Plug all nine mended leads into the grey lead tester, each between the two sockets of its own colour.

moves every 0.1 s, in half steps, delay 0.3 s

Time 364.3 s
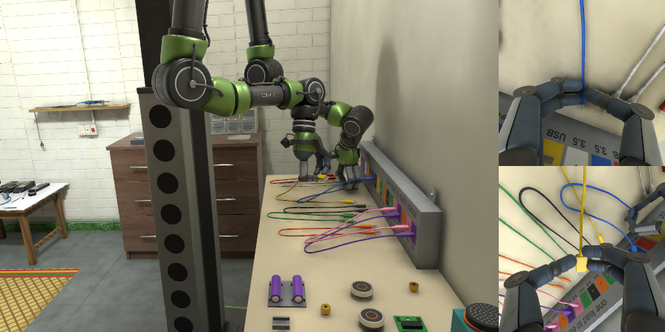C516 R543586501534592521560462570009t500485628i512508630m488512630e462515456 L573610541502600492478509597002t500511628i512492630m488491630e510518573

L498488501
L498484501
L498478501
L499476498t500496498i500503498m500504498
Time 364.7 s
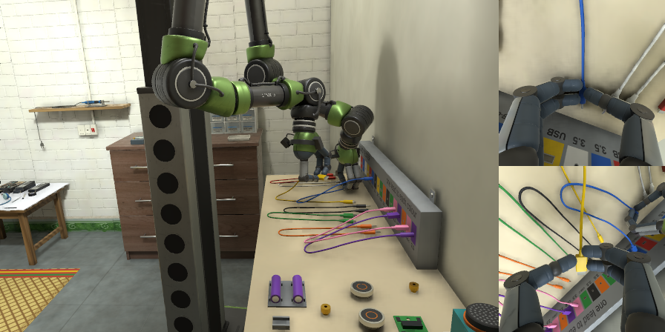C516 R543586501534592521560462570009t500485628i512508630m488512630e462515456 L573609541501600491478509597002t500511629i512492630m488491630e510518573

L499480498i500504498
Lt500495497m500505498
L498494501i500505498m500505497
Lt500494497m500506497
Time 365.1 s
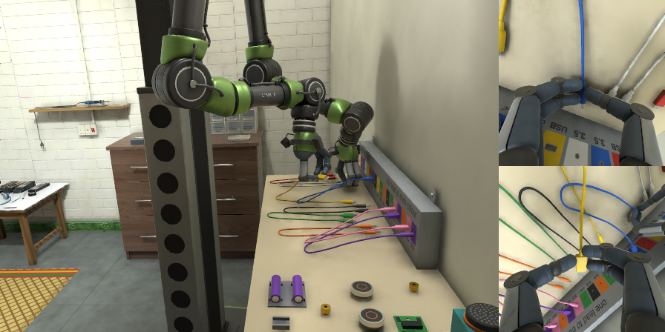C516 R543586501534592521560462570009t500485628i512508630m488512630e462515456 L573607541501600491478509597002t500511629i512492630m488492631e509518574

Li500506497
Lt500494497
L498498501t500494497i500507496m500507496
L498488505499504498500
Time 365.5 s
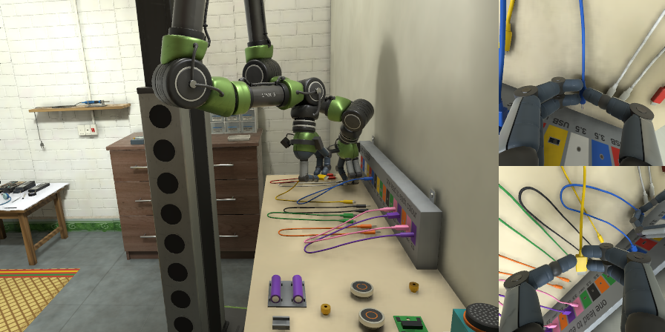C516 R543586501534592521560462570009t500485628i512508630m488512630e462515456 L573605541501600491478509597001t500510628i512493631m488492631e509518574

L498474510499510498500t500493496i500508495m500508495
L500452518499518498500
L501434527499526498500t500492496m500509495
L503422539500532500500
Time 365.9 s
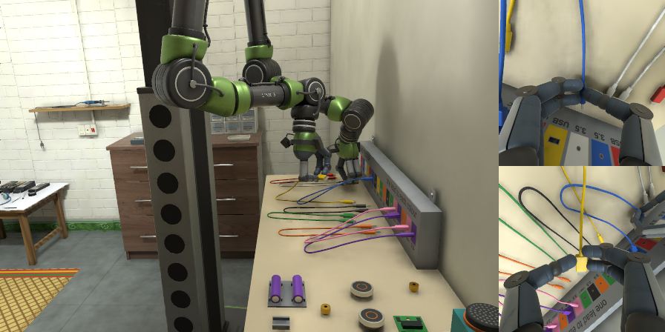C516 R543586501534592521560462570009t500485628i512508630m488512630e462515456 L573605541502600491478509597000t500510628i512493631m488492631e508518574

L502422551501536502500t500491495i500509494m500510494
L500454556502536504500
L500490556504534503500i500510494m500511493
L501516545504528503500
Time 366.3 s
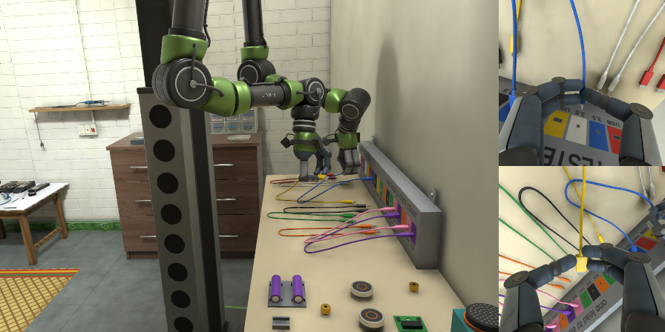C516 R543586501534592521560462570009t500485628i512508630m488512630e462515456 L573595546501600490492510599000t500509628i512493631m488492631e502518578

L505524531504522503500t500490494i500511493m500512492
L508520519503514501500
L511516508t500489494i500512492
L510510502
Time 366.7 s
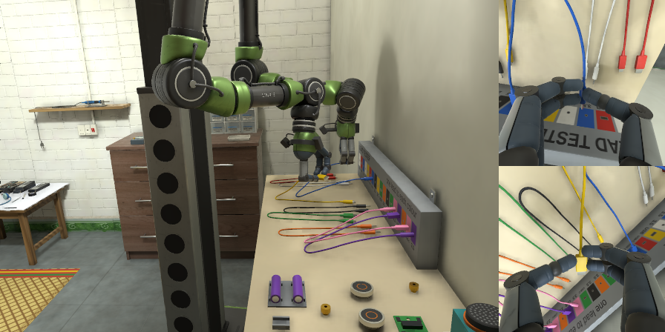C516 R543586501534592521560462570009t500485628i512508630m488512630e462515456 L573592553498600492508509599000t500509628i512493631m488492631e499518580

L509506500t500488493i500512491m500513491
hold
Lt500488492i500513490m500514490
hold
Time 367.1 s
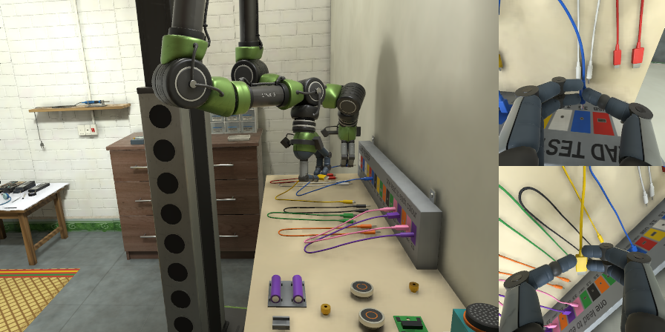C516 R543586501534592521560462570009t500485628i512508630m488512630e462515456 L575595555497600493514508599000t500509628i512493631m488492631e499518579

hold
L507500501501498502500t500487491i500514489m500515489
L515500499
L523500497t500486491i500515489m500516488
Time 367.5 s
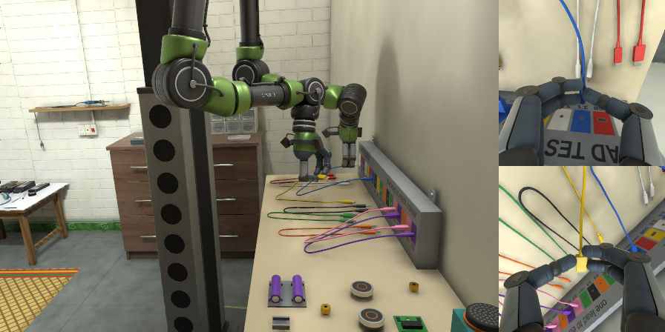C516 R543586501534592521560462570009t500485628i512508630m488512630e462515456 L576595555497600493514507599000t500509627i512493631m488492631e500518579

L523500497501498502500
L523498497
L520498499t500485490i500516488m500517487
L515498499
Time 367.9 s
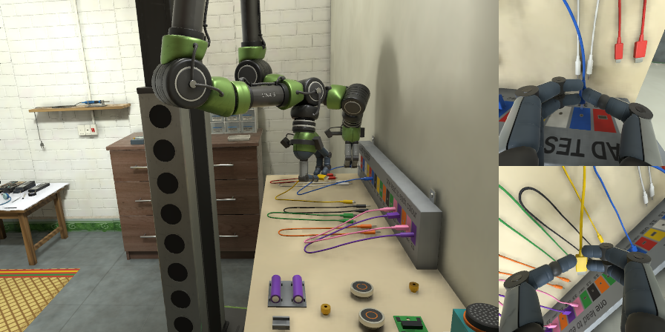C516 R543586501534592521560462570009t500485628i512508630m488512630e462515456 L579595555496600493513507599000t500509627i512493631m488492631e503518577

L513498500t500484489i500517487m500518486
L509500500
hold
Lt500483488i500518486m500519485
